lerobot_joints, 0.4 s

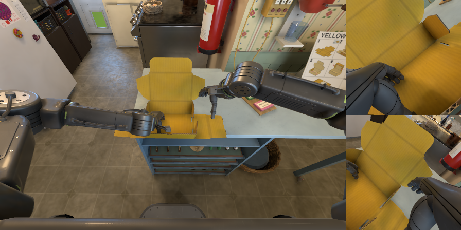R joints 79 54 -80 120 64 -68 62, 496 -128 934, -16 17 -97, 97 19 -13, 81, tips 13 -25 95, 17 104 95, 3 104 96, -10 105 93, -24 101 75. L joints 81 37 -110 119 27 -65 101, 480 55 815, 2 -14 -99, -100 9 -3, 76, tips 13 5 105, 18 -83 105, 3 -84 105, -11 -84 102, -23 -82 89. Torso joints 679. Base. Head 0 52. Camera 143 1 1343, 60 0 -80, 0 -100 0
{"right_j1.pos": 78.6, "right_j2.pos": 54.1, "right_j3.pos": -80.4, "right_j4.pos": 120.3, "right_j5.pos": 64.1, "right_j6.pos": -68.3, "right_j7.pos": 62.0, "right_grip.pos": 100, "right_thumb_x.pos": 12.9, "right_thumb_y.pos": -25.2, "right_thumb_z.pos": 94.7, "right_index_x.pos": 17.5, "right_index_y.pos": 103.5, "right_index_z.pos": 94.6, "right_middle_x.pos": 3.3, "right_middle_y.pos": 104.5, "right_middle_z.pos": 96.3, "right_ring_x.pos": -10.5, "right_ring_y.pos": 104.6, "right_ring_z.pos": 93.1, "right_little_x.pos": -24.3, "right_little_y.pos": 100.7, "right_little_z.pos": 75.2, "left_j1.pos": 80.9, "left_j2.pos": 36.6, "left_j3.pos": -110.1, "left_j4.pos": 119.3, "left_j5.pos": 27.5, "left_j6.pos": -65.2, "left_j7.pos": 100.8, "left_grip.pos": 94, "left_thumb_x.pos": 12.5, "left_thumb_y.pos": 4.9, "left_thumb_z.pos": 104.6, "left_index_x.pos": 17.6, "left_index_y.pos": -82.9, "left_index_z.pos": 105.1, "left_middle_x.pos": 3.4, "left_middle_y.pos": -83.7, "left_middle_z.pos": 105.2, "left_ring_x.pos": -10.7, "left_ring_y.pos": -84.1, "left_ring_z.pos": 101.9, "left_little_x.pos": -23.0, "left_little_y.pos": -82.4, "left_little_z.pos": 88.7, "t1.pos": 679.3, "forward.pos": 0.0, "left.pos": 0.0, "turn_left.pos": 0.0, "pan.pos": 0.1, "tilt.pos": 52.1}

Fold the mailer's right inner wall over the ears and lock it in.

{"right_j1.pos": 78.8, "right_j2.pos": 53.5, "right_j3.pos": -80.4, "right_j4.pos": 119.7, "right_j5.pos": 65.8, "right_j6.pos": -69.5, "right_j7.pos": 61.0, "right_grip.pos": 100, "right_thumb_x.pos": 12.2, "right_thumb_y.pos": -25.5, "right_thumb_z.pos": 94.4, "right_index_x.pos": 17.4, "right_index_y.pos": 103.7, "right_index_z.pos": 94.3, "right_middle_x.pos": 3.3, "right_middle_y.pos": 104.5, "right_middle_z.pos": 96.3, "right_ring_x.pos": -10.5, "right_ring_y.pos": 104.7, "right_ring_z.pos": 93.1, "right_little_x.pos": -24.6, "right_little_y.pos": 101.1, "right_little_z.pos": 74.7, "left_j1.pos": 80.3, "left_j2.pos": 36.3, "left_j3.pos": -110.5, "left_j4.pos": 117.5, "left_j5.pos": 29.1, "left_j6.pos": -63.1, "left_j7.pos": 99.7, "left_grip.pos": 98, "left_thumb_x.pos": 11.7, "left_thumb_y.pos": 4.7, "left_thumb_z.pos": 104.0, "left_index_x.pos": 17.6, "left_index_y.pos": -83.0, "left_index_z.pos": 105.1, "left_middle_x.pos": 3.9, "left_middle_y.pos": -92.6, "left_middle_z.pos": 106.2, "left_ring_x.pos": -10.7, "left_ring_y.pos": -83.9, "left_ring_z.pos": 101.7, "left_little_x.pos": -23.4, "left_little_y.pos": -83.4, "left_little_z.pos": 87.7, "t1.pos": 678.4, "forward.pos": -0.1, "left.pos": 0.0, "turn_left.pos": 0.0, "pan.pos": 0.1, "tilt.pos": 52.0}
